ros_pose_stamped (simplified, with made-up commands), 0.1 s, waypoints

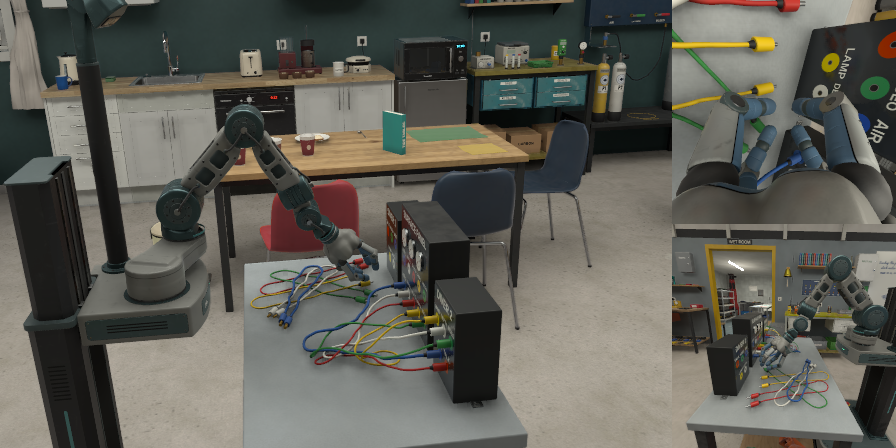R 606 220 71, 63 21 -75, 73 -50 47, 37, tips 0 -28 158, 28 0 158, 0 28 158, -28 0 157. Base. Camera 348 -1524 862, 9 93 -35, 99 -11 -3
pose: {position: {x: 0.6055, y: 0.2198, z: 0.0708}, orientation: {x: 0.796, y: 0.493, z: 0.343, w: 0.081}}
gripper: {position: 0.0369}
thumb: {thumb_x: 0.0000, thumb_y: -0.0278, thumb_z: 0.1578}
index: {index_x: 0.0281, index_y: 0.0000, index_z: 0.1577}
middle: {middle_x: 0.0000, middle_y: 0.0281, middle_z: 0.1577}
ring: {ring_x: -0.0283, ring_y: 0.0000, ring_z: 0.1573}
base: {forward: 0.0000, left: 0.0000, turn_left: 0.000}

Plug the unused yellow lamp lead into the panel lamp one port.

pose: {position: {x: 0.6064, y: 0.2277, z: 0.0688}, orientation: {x: 0.793, y: 0.486, z: 0.357, w: 0.085}}
gripper: {position: 0.0370}
thumb: {thumb_x: 0.0000, thumb_y: -0.0277, thumb_z: 0.1578}
index: {index_x: 0.0285, index_y: 0.0000, index_z: 0.1579}
middle: {middle_x: 0.0000, middle_y: 0.0281, middle_z: 0.1580}
ring: {ring_x: -0.0286, ring_y: 0.0000, ring_z: 0.1579}
